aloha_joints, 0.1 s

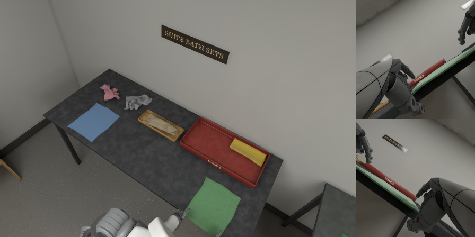R joints -23 28 -39 104 -115 -36 128, 390 -134 2, 78 11 -62, 61 8 79, 40, tips 13 17 134, 17 101 135, 7 47 80, -11 43 71. L joints -13 30 -55 101 -102 -49 117, 391 87 2, 78 -11 -61, -61 9 -79, 45, tips 12 -13 134, 16 -101 136, 7 -47 80, -11 -43 71. Torso joints 781. Base. Camera -39 -60 1433, 56 32 -77, 56 -83 6
[-0.232, 0.521, -0.968, 1.768, -1.778, -0.859, 2.043, 0.43, 0.012, -0.013, 0.134, 0.016, -0.101, 0.136, 0.007, -0.047, 0.080, -0.011, -0.043, 0.071, -0.402, 0.496, -0.687, 1.810, -2.001, -0.624, 2.239, 0.39, 0.013, 0.017, 0.134, 0.017, 0.101, 0.135, 0.007, 0.047, 0.080, -0.011, 0.043, 0.071, 0.781, 0.000, 0.000, 0.000]

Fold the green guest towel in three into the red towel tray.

[-0.232, 0.520, -0.966, 1.777, -1.772, -0.855, 2.033, 0.41, 0.013, -0.016, 0.134, 0.017, -0.101, 0.136, 0.007, -0.047, 0.080, -0.011, -0.043, 0.071, -0.403, 0.495, -0.683, 1.820, -1.994, -0.617, 2.229, 0.39, 0.013, 0.017, 0.134, 0.017, 0.100, 0.135, 0.007, 0.047, 0.080, -0.011, 0.044, 0.071, 0.781, 0.000, 0.000, 0.000]
